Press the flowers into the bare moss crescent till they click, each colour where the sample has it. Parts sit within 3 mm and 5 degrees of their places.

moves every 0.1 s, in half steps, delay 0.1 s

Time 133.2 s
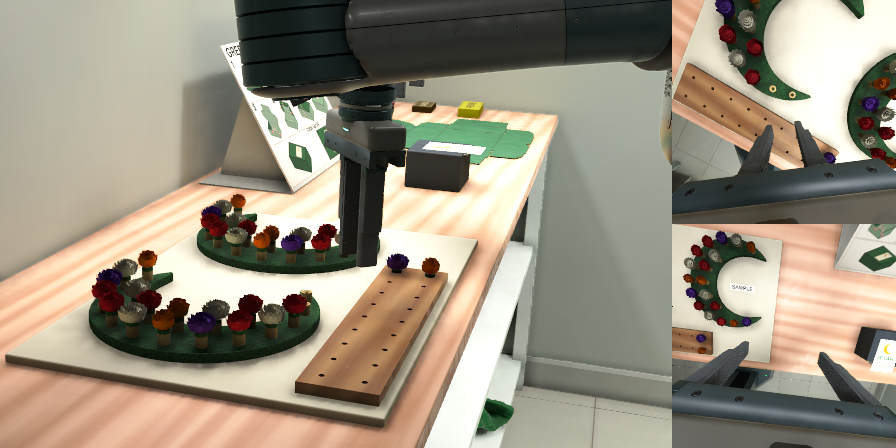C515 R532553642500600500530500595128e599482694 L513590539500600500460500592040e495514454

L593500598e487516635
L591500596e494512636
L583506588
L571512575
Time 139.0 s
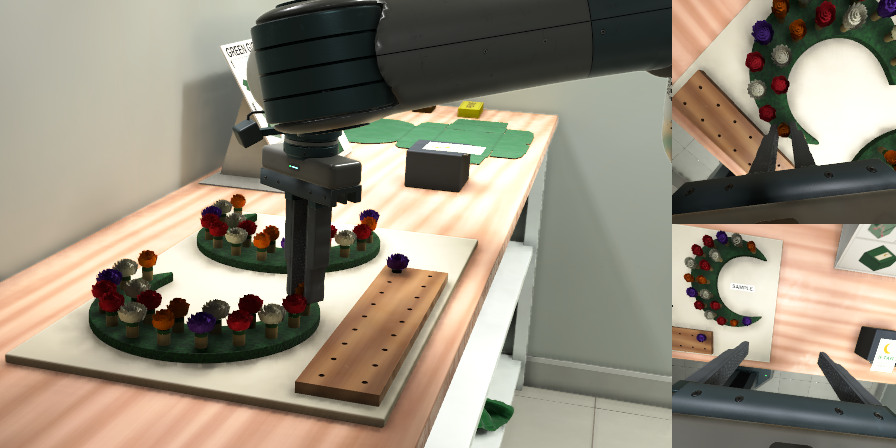C515 R532553642500600500530500595128e599483694 L496599526499600500434500575022e499519442

hold
hold
hold
hold
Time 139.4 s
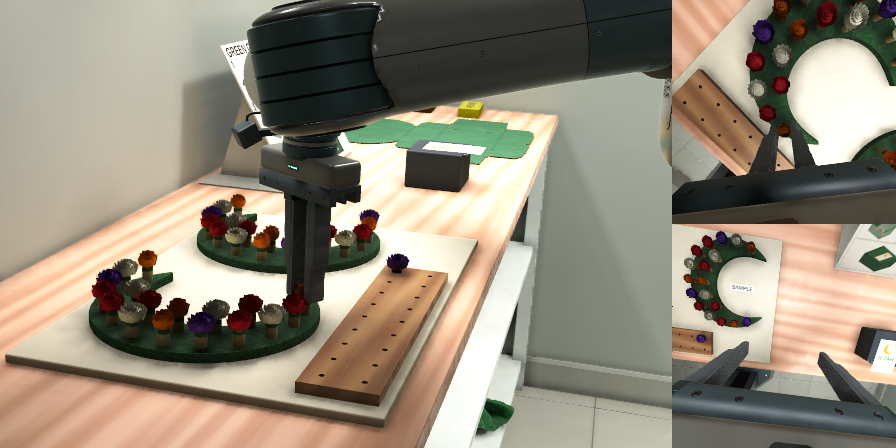C515 R532553642500600500530500595128e599483694 L495599526500600500433500575022e499519442

hold
L502496500500500500519
hold
L502496500
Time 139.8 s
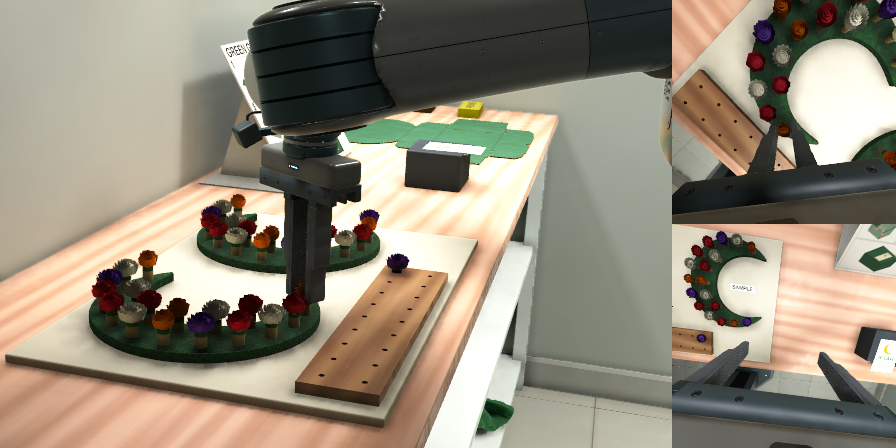C515 R532553642500600500530500595128e599482694 L496599526500600500433500575039e499519442

L502498500
L502496500
L502480501
L508462506
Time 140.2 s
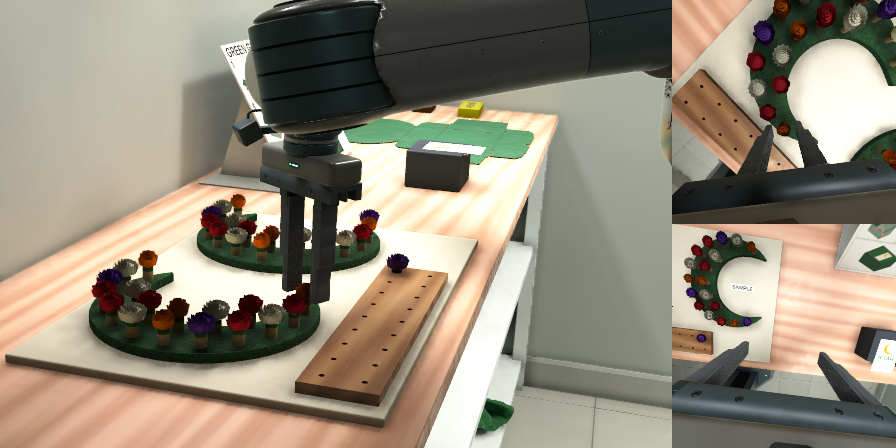C515 R532553642500600500530500595128e599483694 L496598526500600500433500575041e499519442

L524452529
L541454554
L560470580
L570484596e472500606
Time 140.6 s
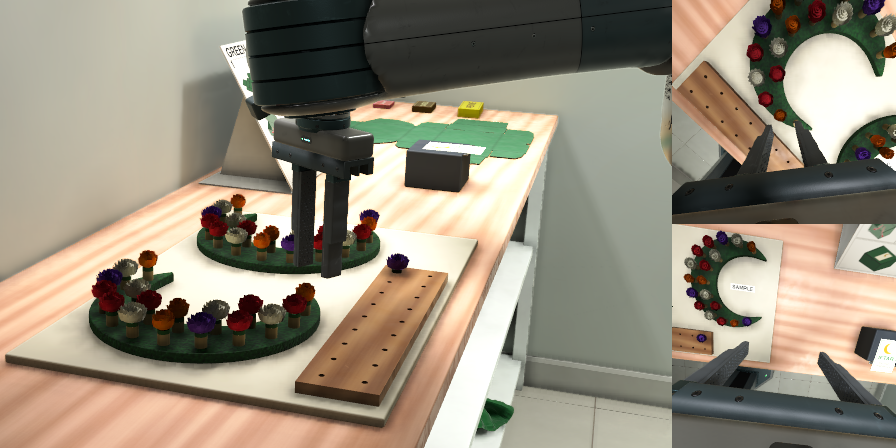C515 R532553642500600500530500595128e599482694 L500591532500600500433500575041e498516446

L576494602e475506620
L578498604e481508625
L578498604e487514625
L578500602e493514626
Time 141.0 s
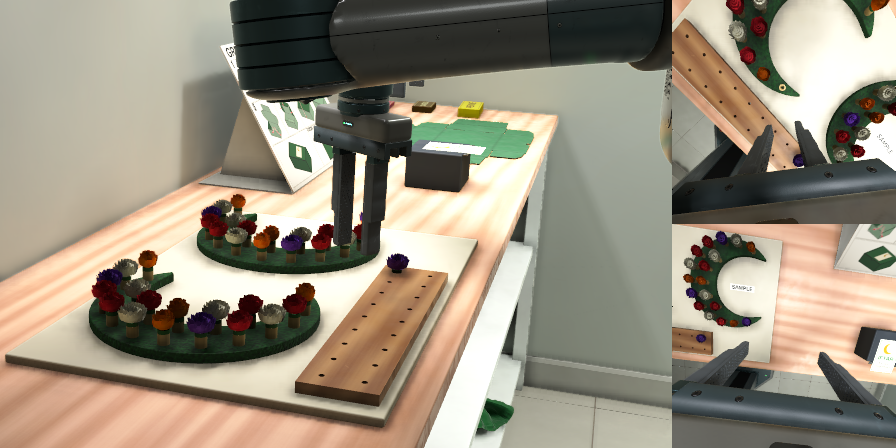C515 R532553642500600500530500595128e599482694 L513590550500600500433500575041e493517465

L569504592
L559512578
L543522553
L526528530
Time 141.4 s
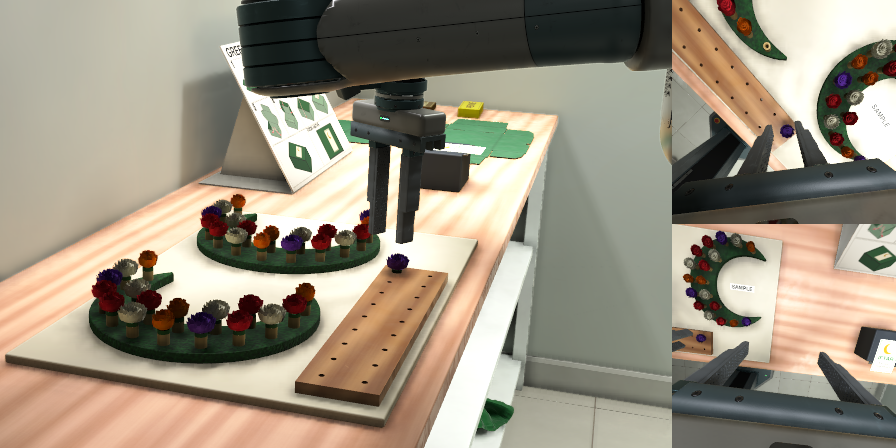C515 R532553642500600500530500595128e599482694 L524591566500600500433500575041e493519485

L513522511
L505510503
hold
hold
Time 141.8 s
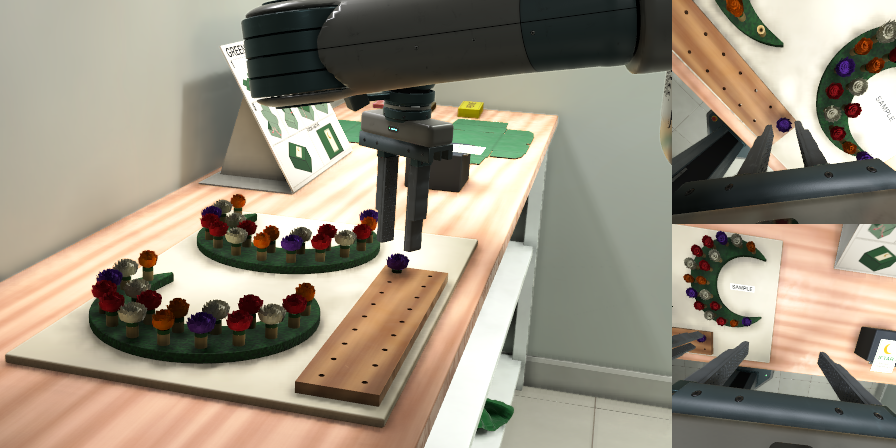C515 R532553642500600500530500595128e599482694 L526595569500600500433500575041e493522491

hold
L501516498
L501534498
L501544496
L501536498
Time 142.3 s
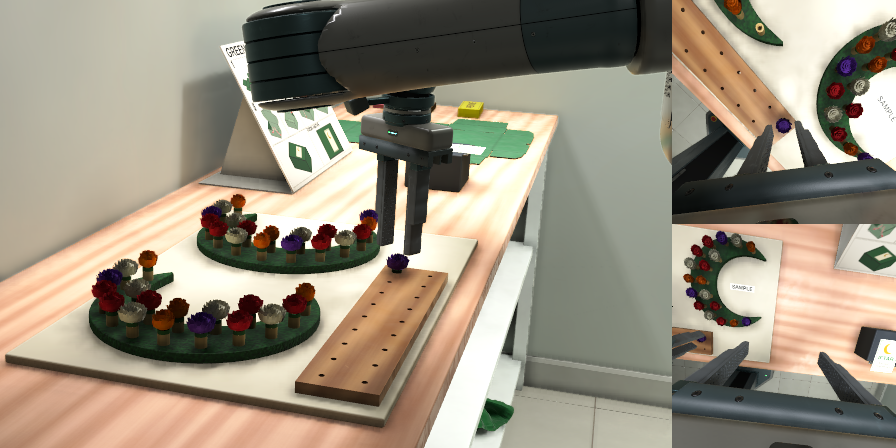C515 R532553642500600500530500595128e599482694 L526597569500600500433500575041e494524491

L501522498
hold
hold
L501498498500500500460
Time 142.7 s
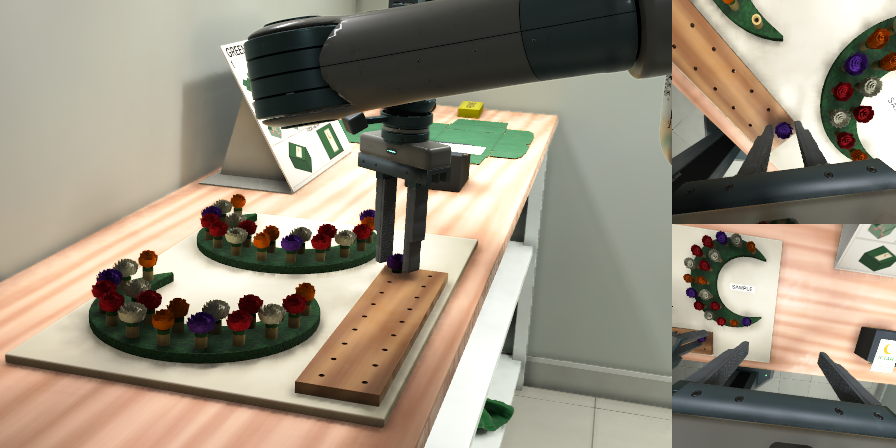C515 R532553642500600500530500595128e599482694 L526602569500600500433500575041e494527490

hold
hold
hold
L501496498
L501482498
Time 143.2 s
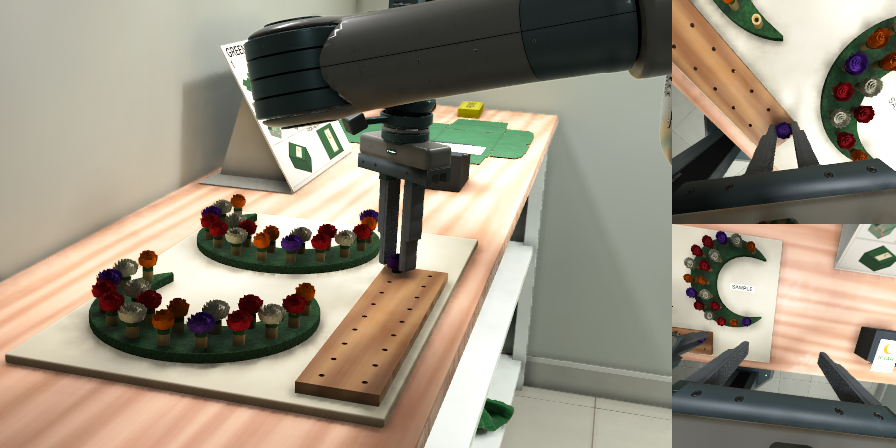C515 R532553642500600500530500595128e599482694 L526602569500600500433500575027e494527490

L501464498
L501446498
L499436494
L482430478500498500500
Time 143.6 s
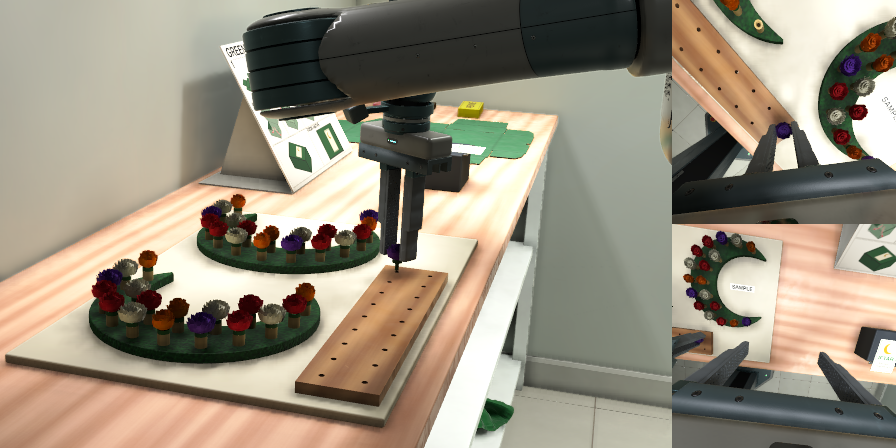C515 R532553642500600500530500595128e599482694 L526599569500600500433500575027e494524490

L461434454500496500500
L436452428500494500500
L417472410500492500500
L406488398500492500500
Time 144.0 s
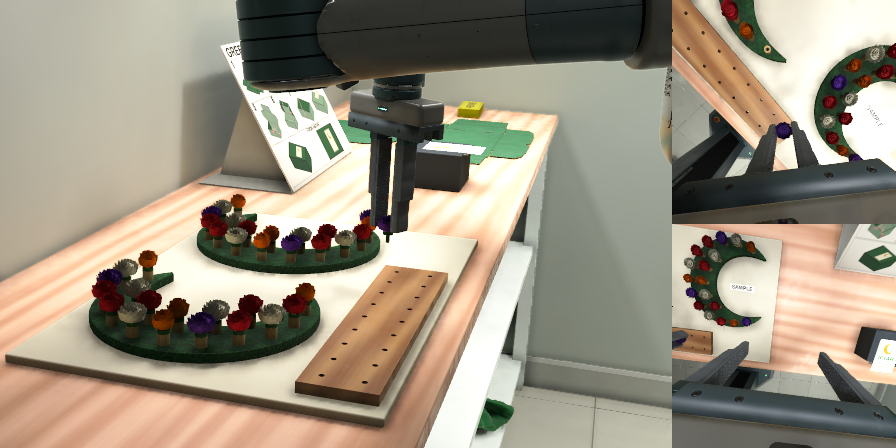C515 R532553642500600499530500595128e599482694 L520587563500600500432499573027e492517482

L405494396500492500500
L414498406498492500500e512486396
L428498419498492500500e513486416
L447498439498494500500
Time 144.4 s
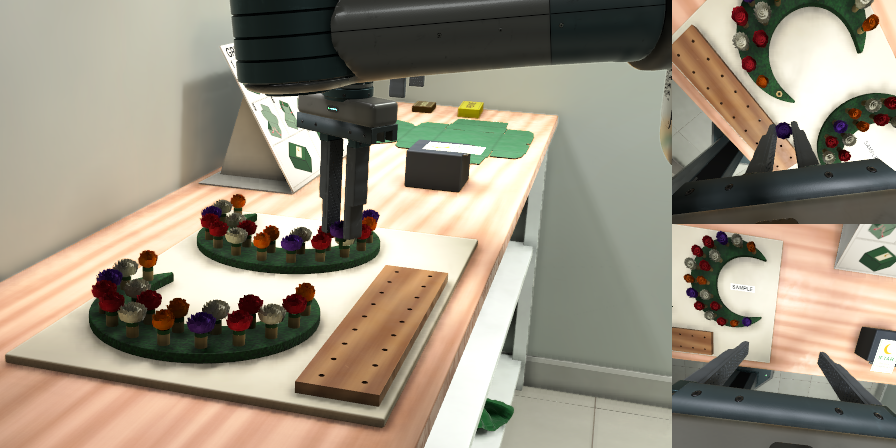C515 R532553642500600500530500595128e599482694 L504585546500600501429500570027e493514461

L462498458
L479498476500496500500
L491498488500498502500
hold
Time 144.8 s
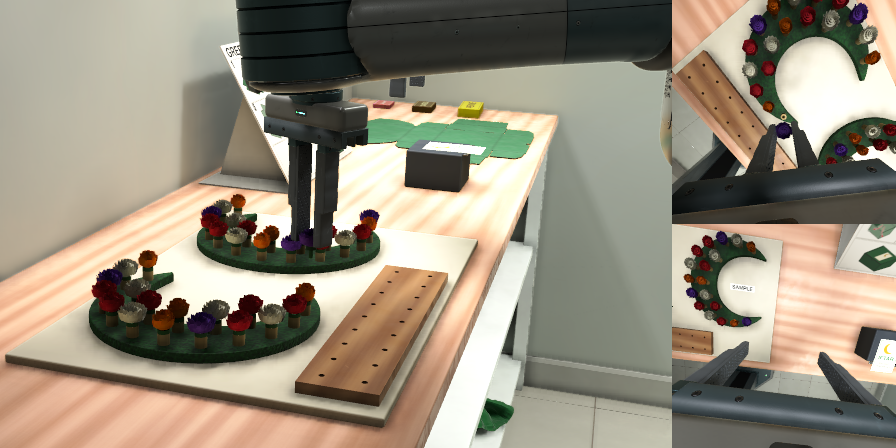C515 R532553642500600500530500595128e599483694 L496585537500600500426500568027e495513453

hold
hold
L503522497
L503546497
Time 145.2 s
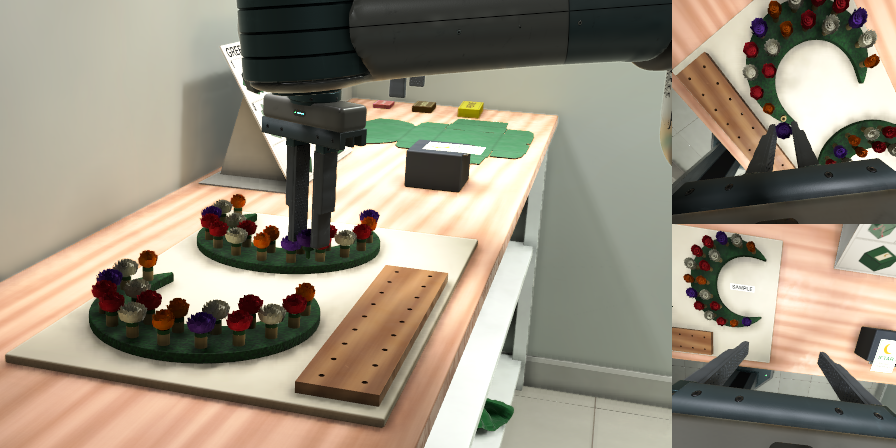C515 R532553642500600500530500595128e599483694 L496585537500600500426500567027e495513452

L503560497
L501554498
L501544498500500500500
L502536500
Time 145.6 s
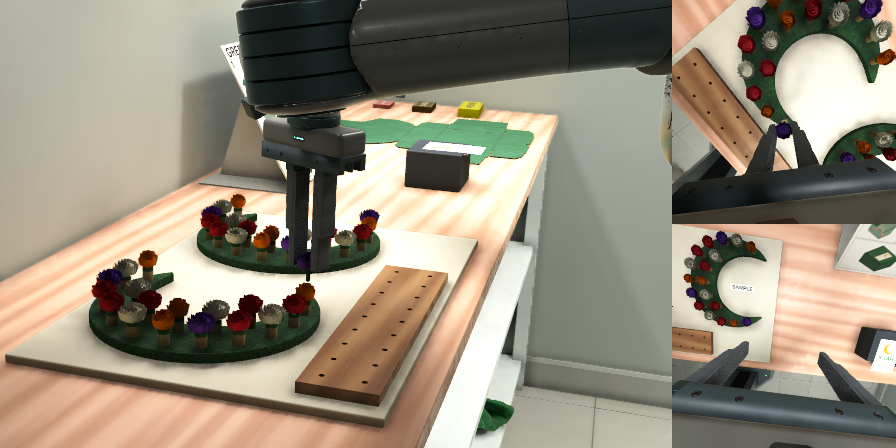C515 R532553642500600500530500595128e599483694 L496594537500600500426500567027e496518452

L502532500
L502530500
L501522498
hold
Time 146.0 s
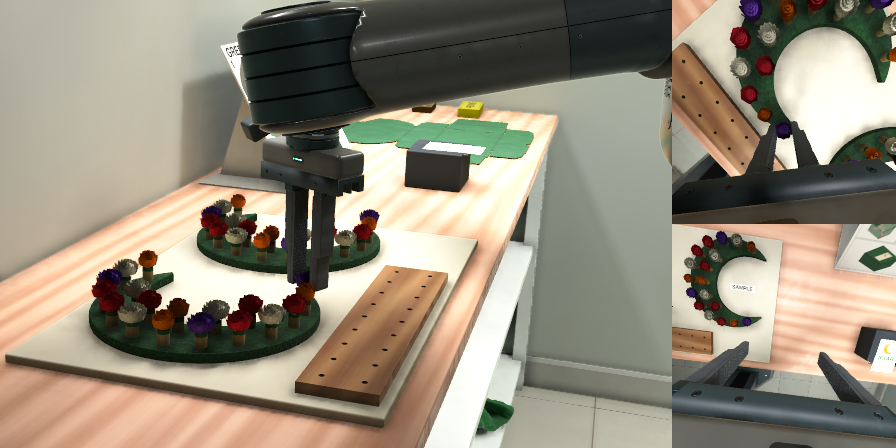C515 R532553642500600500530500595128e599482694 L496599537500600500426500567027e496521453

L501506498
L501496498
L501494498
hold
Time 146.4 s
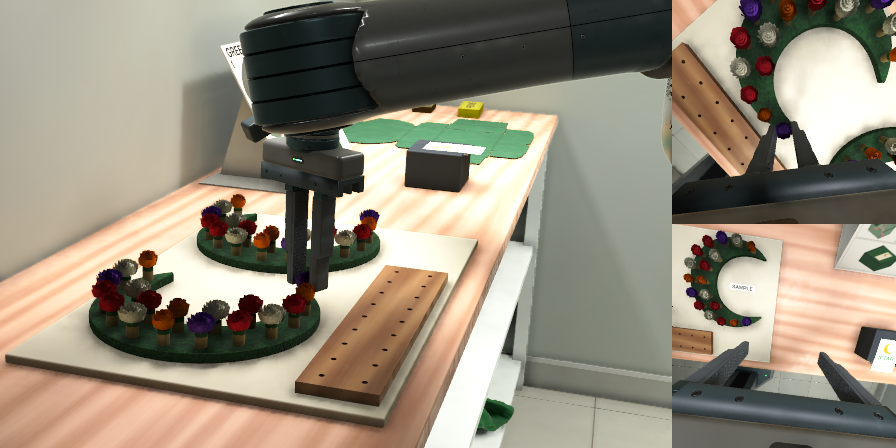C515 R532553642500600500530500595128e599483694 L496599537500600500426500568027e496521453

hold
hold
hold
hold
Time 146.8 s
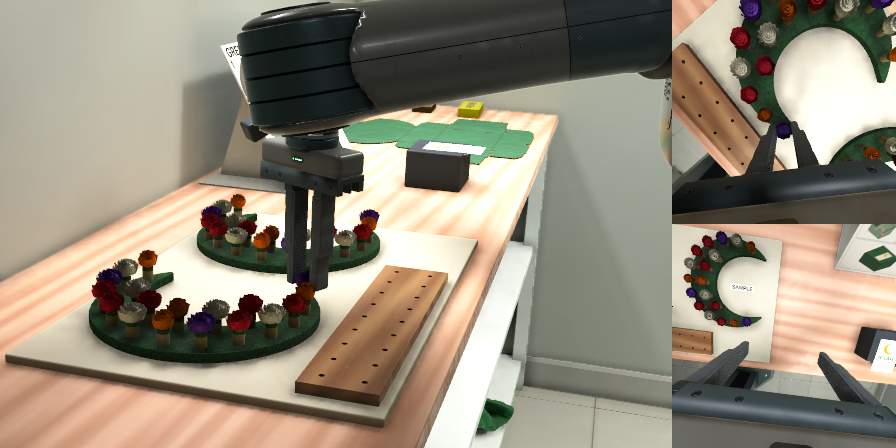C515 R532553642500600500530500595128e599483694 L496599537500600500426500567027e496521452

L502496500500500500513
hold
hold
L503498497
